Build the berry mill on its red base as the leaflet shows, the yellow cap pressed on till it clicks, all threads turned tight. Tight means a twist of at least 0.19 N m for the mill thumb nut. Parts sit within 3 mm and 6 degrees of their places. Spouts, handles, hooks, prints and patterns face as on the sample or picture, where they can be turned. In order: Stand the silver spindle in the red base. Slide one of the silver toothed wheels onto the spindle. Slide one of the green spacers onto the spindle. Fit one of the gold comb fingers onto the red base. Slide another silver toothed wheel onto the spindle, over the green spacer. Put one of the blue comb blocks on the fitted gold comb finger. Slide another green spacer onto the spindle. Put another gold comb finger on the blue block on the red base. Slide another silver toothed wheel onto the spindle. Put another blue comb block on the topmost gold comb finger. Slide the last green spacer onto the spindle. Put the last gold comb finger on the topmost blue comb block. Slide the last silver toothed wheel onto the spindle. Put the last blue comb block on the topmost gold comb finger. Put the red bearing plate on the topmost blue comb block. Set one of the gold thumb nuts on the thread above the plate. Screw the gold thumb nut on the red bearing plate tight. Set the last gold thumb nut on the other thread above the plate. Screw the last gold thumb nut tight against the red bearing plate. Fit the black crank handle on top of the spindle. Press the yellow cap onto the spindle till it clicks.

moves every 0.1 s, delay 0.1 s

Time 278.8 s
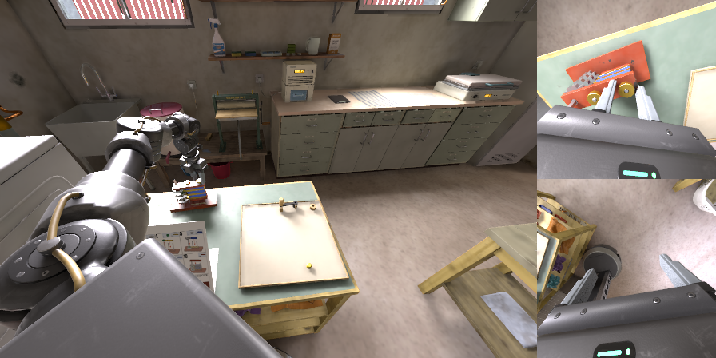C542 R653592242500600500582500442110e630501187 L417656417500600500596500473036e416567359 E535541

L500500500500443500500
L500500500500443500500e501501499
L500500500500443500500
L500499500500444500500e500498499
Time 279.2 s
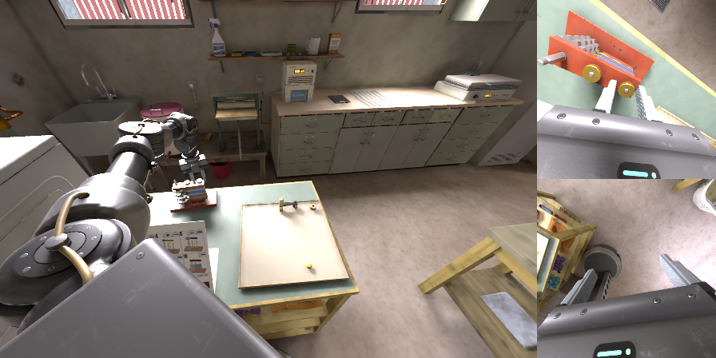C542 R653592242500600500582500442110e630501187 L417656417500600500585500552036e417569359 E535541

L501500499500444500500
L500500500500443500500e500499499
L499500500500443500500
L500499500500444500500e501499500
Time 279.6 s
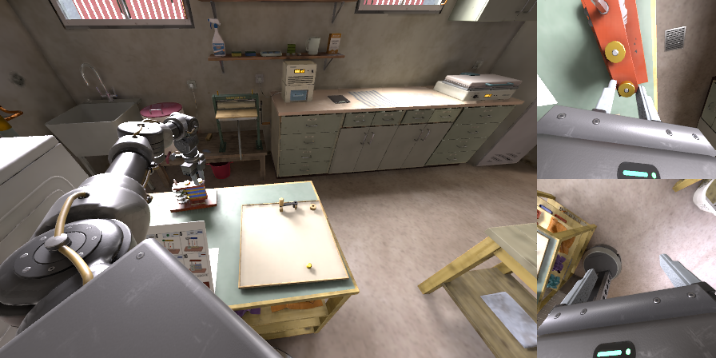C542 R653593242500600500582500442110e630501187 L417656417500600500519500598036e416569359 E535541

L500500499500443500500
L500500500500443500500e501499499
L500500500500444500500
L501500500500443500500e501499500
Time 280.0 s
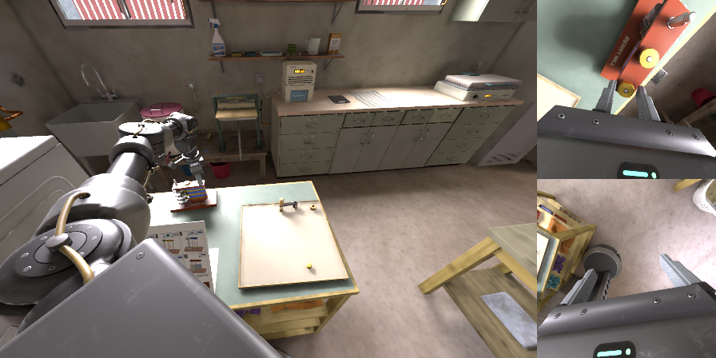C542 R653593242500600500582500442110e630501187 L417656417500600500441500581036e417569359 E535541

L500500499500443500500
L500499500500443500500e501498500
L500500500500444500500
L501500500500443500500e501498500
